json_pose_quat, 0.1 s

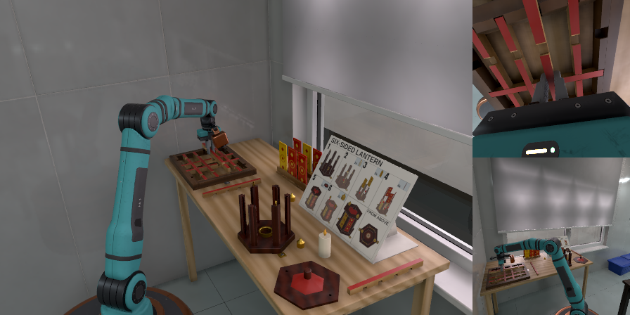R 710 465 57, 1 2 -100, 99 -15 0, 13. Base. Camera -173 -1218 833, 48 78 -40, 84 -54 -6
{"arm": {"position": [0.710, 0.465, 0.057], "rotation": [0.007, -0.760, -0.650, -0.011], "gripper": 0.013}, "base": [0.000, 0.000, 0.000]}

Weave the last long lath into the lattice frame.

{"arm": {"position": [0.710, 0.464, 0.050], "rotation": [0.007, -0.757, -0.654, -0.010], "gripper": 0.000}}
